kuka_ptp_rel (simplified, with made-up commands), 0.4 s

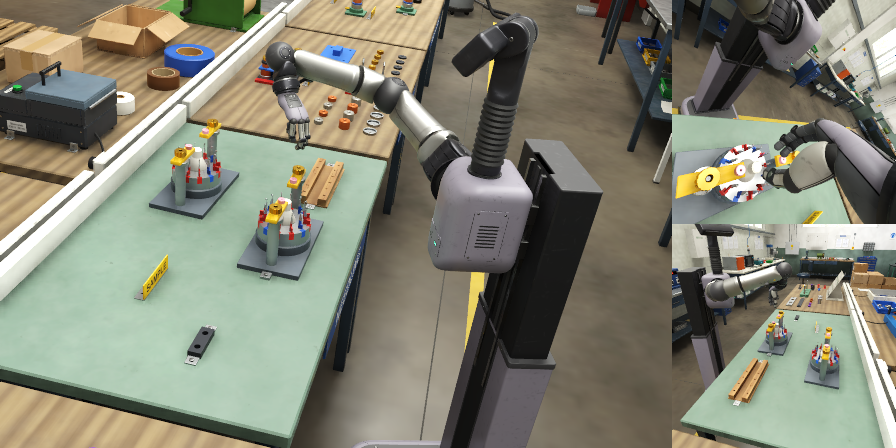R joints 124 70 72 80 -43 -111 -91, 408 -313 262, 0 -2 -100, -39 92 -2, 25, tips 13 21 105, 20 58 105, 6 58 105, -8 34 56. Torso joints 774. Base. Camera 536 1289 1000, -13 -85 -51, -99 9 11

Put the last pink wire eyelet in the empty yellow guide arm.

END
